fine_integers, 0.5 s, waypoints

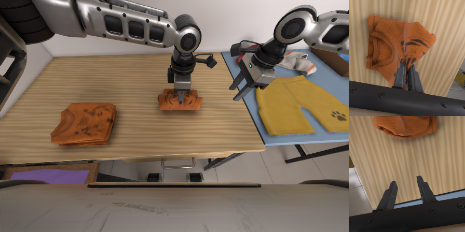R 407 -223 918, 0 17 -98, 100 1 0, 43. L 406 -25 897, 0 0 -100, -100 4 0, 7. Base. Head 0 58. Camera 109 0 1232, 53 0 -85, 0 -100 0
40720,-22268,91778,-21184,-21430,-1866,4314,40589,-2452,89693,-21678,22670,-6,699,0,0,0,-4,10132

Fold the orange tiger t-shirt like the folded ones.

40720,-22272,91799,-21185,-21433,-1868,4314,41930,-2434,92230,-21675,22667,-10,755,15,0,0,-4,10144
